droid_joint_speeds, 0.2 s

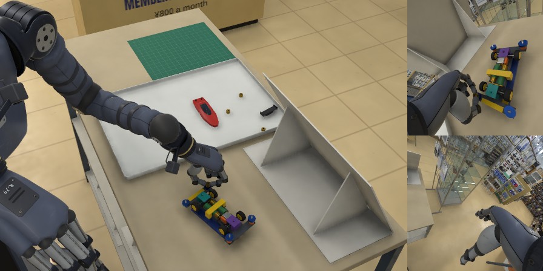R joints 112 52 -75 118 84 -97 65, 472 -189 468, 0 0 -100, 100 0 0, 96, tips 15 -12 123, 21 106 124, 4 106 125, -13 107 122, -28 104 102. L joints -5 26 -6 116 1 -79 43, 458 322 33, 0 0 -100, -89 -45 0, 1, tips 17 -34 107, 20 -57 108, 7 -45 69, -10 -42 63, -22 -41 57. Torso joints 735. Base. Camera 789 -418 1010, -30 65 -70, 91 42 0

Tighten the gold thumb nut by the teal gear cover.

[0.00, 0.00, 0.00, 0.00, 0.00, 0.00, 0.00, 0.00, 0.000, 0.000, 0.000, 0.000, 0.000, 0.000, 0.000, 0.000, 0.000, 0.000, 0.000, 0.000, 0.000, 0.000, 0.000, 0.00, 0.00, 0.00, 0.00, 0.00, 0.00, 0.00, 1.00, -0.006, -0.005, 0.000, -0.001, 0.005, 0.001, 0.000, 0.000, 0.000, 0.000, 0.000, 0.000, 0.000, 0.000, 0.000, 0.000, 0.000, 0.000, 0.00]
